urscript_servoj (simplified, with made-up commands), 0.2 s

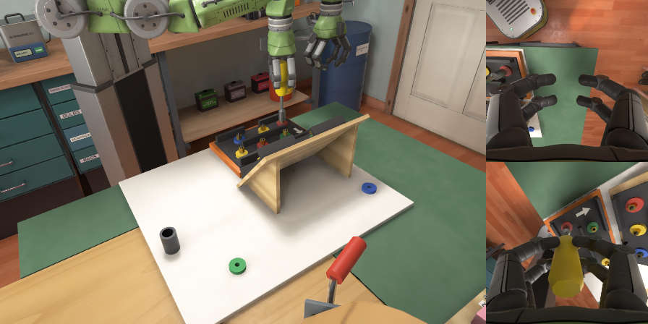R joints -38 -12 82 32 134 128 -131, 435 76 157, 1 0 -100, 54 -84 0, 15, tips 18 -17 130, 18 15 131, -18 15 131, -18 -16 131. L joints 6 -15 79 41 131 134 4, 508 243 156, 0 0 -100, 51 86 0, 30, tips 18 23 131, 18 -23 131, -18 -22 130, -18 23 131. Torso joints 818. Base. Camera 778 -715 529, -43 69 -59, 88 48 -7
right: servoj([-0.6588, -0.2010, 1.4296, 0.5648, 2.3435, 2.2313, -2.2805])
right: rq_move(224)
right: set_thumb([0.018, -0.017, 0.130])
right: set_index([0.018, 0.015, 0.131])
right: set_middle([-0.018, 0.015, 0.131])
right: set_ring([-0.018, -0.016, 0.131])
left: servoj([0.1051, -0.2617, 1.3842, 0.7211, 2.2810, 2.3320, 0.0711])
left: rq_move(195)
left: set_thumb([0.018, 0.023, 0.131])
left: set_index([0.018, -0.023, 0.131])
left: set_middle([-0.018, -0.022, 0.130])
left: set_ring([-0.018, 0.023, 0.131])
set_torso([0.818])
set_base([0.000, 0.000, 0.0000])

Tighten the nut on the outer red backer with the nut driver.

right: servoj([-0.6608, -0.1951, 1.4302, 0.5600, 2.3385, 2.2363, -2.2822])
right: rq_move(255)
right: set_thumb([0.018, -0.011, 0.127])
right: set_index([0.019, 0.003, 0.124])
right: set_middle([-0.017, 0.005, 0.126])
right: set_ring([-0.017, -0.002, 0.122])
left: servoj([0.1054, -0.2635, 1.3856, 0.7220, 2.2810, 2.3329, 0.0703])
left: set_middle([-0.018, -0.023, 0.131])
set_base([0.000, 0.000, 0.0002])
